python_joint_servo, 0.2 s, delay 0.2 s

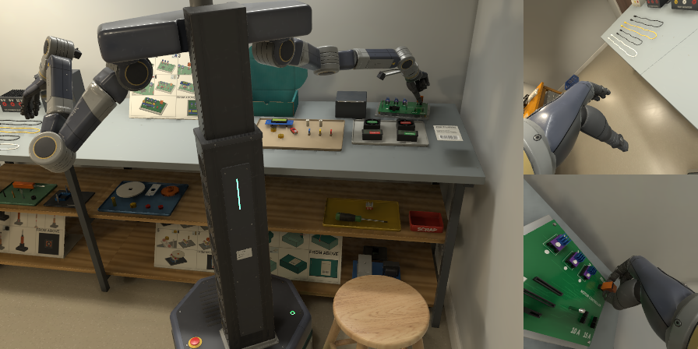R joints 63 70 69 30 -37 -44 -74, 251 -876 847, -25 -34 -91, 80 -60 0, 2, tips 16 35 124, 18 60 125, 7 45 63, -10 43 56, -22 41 51. L joints -73 -59 125 131 48 -113 45, 273 469 1028, 0 1 -100, -58 -82 -1, 96, tips 15 12 123, 21 -106 124, 4 -106 125, -13 -107 122, -28 -104 102. Torso joints 563. Base. Camera -1222 242 1545, 83 -25 -50, -32 -95 -6
right.servo_j([1.092, 1.215, 1.199, 0.528, -0.651, -0.770, -1.292])
right.gripper.move(0.002)
right.move_thumb(0.016, 0.035, 0.124)
right.move_index(0.018, 0.060, 0.125)
right.move_middle(0.007, 0.045, 0.063)
right.move_ring(-0.010, 0.043, 0.056)
right.move_little(-0.022, 0.041, 0.051)
left.servo_j([-1.276, -1.035, 2.184, 2.279, 0.830, -1.973, 0.781])
left.gripper.move(0.096)
left.move_thumb(0.015, 0.012, 0.123)
left.move_index(0.021, -0.106, 0.124)
left.move_middle(0.004, -0.106, 0.125)
left.move_ring(-0.013, -0.107, 0.122)
left.move_little(-0.028, -0.104, 0.102)
torso.move(0.563)
base.move(0.000, 0.000, 0.000)

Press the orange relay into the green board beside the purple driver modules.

right.servo_j([1.093, 1.211, 1.199, 0.523, -0.649, -0.764, -1.290])
right.gripper.move(0.000)
right.move_thumb(0.020, 0.055, 0.116)
right.move_index(0.020, 0.039, 0.116)
right.move_middle(0.007, 0.044, 0.063)
right.move_ring(-0.010, 0.043, 0.055)
right.move_little(-0.021, 0.041, 0.051)
left.servo_j([-1.274, -1.034, 2.183, 2.280, 0.829, -1.972, 0.780])
base.move(0.000, 0.000, 0.001)
